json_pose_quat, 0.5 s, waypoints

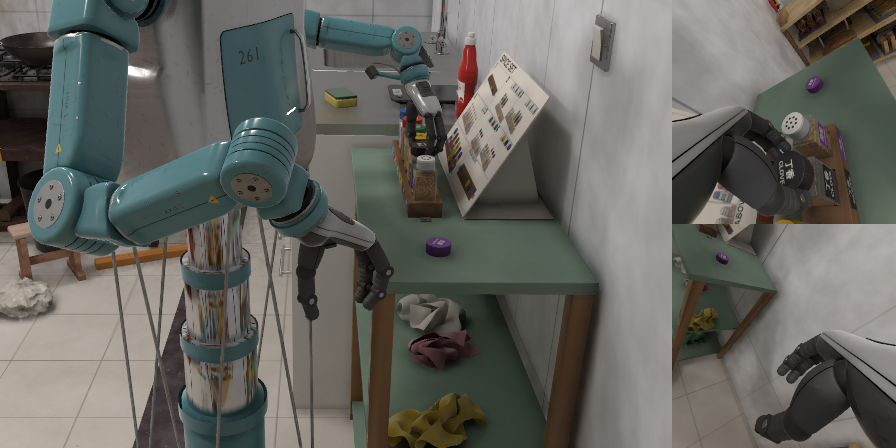R 422 -309 213, 0 0 -100, 50 86 0, 54, tips 15 12 124, 21 81 126, 4 81 125. L 179 503 124, -1 -1 -100, -86 51 0, 50, tips 15 -14 124, 21 -79 125, 4 -79 125. Base. Camera 806 -1019 680, -44 80 -41, 87 49 1
{"right": {"position": [0.422, -0.309, 0.213], "rotation": [0.001, -0.261, -0.965, 0.001], "gripper": 0.054, "thumb": [0.015, 0.012, 0.124], "index": [0.021, 0.081, 0.126], "middle": [0.004, 0.081, 0.125]}, "left": {"position": [0.179, 0.503, 0.124], "rotation": [0.006, 0.495, -0.869, 0.001], "gripper": 0.050, "thumb": [0.015, -0.014, 0.124], "index": [0.021, -0.079, 0.125], "middle": [0.004, -0.079, 0.125]}, "base": [0.000, 0.000, 0.000]}

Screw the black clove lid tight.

{"right": {"thumb": [0.015, 0.013, 0.124]}, "left": {"position": [0.181, 0.504, 0.124], "rotation": [0.003, 0.882, -0.471, 0.005], "thumb": [0.015, -0.015, 0.124]}}
